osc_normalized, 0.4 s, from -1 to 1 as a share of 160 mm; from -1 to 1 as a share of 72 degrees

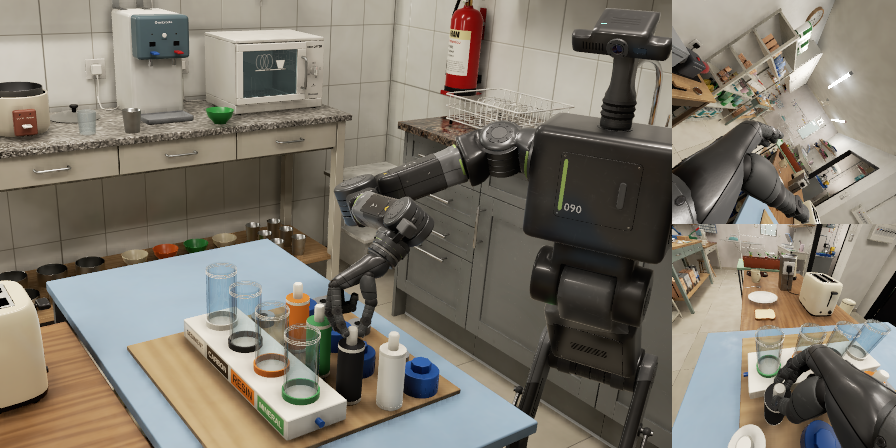R 551 -280 971, 40 27 -88, 56 -83 0, 12, tips 15 30 124, 24 57 126, 6 57 125, -10 40 64, -21 39 58. L 517 219 1236, 31 -94 16, -94 -33 -5, 96, tips 15 12 123, 21 -106 124, 4 -106 125, -13 -107 122, -28 -104 102. Base. Camera 1593 293 1610, -81 -47 -35, -52 85 4

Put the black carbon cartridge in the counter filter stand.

[0.000, -0.003, 0.387, 0.000, 0.000, 0.000, 1.00, 0.004, 0.004, -0.003, -0.001, -0.008, -0.002, 0.002, -0.009, -0.003, 0.001, -0.001, -0.026, 0.004, 0.000, -0.020, 0.000, -0.002, 0.000, 0.000, 0.000, 0.000, -1.00, 0.000, 0.000, 0.000, 0.000, 0.000, 0.000, 0.000, 0.000, 0.000, 0.000, 0.000, 0.000, 0.000, 0.000, 0.000, 0.000, 0.000, 0.000]
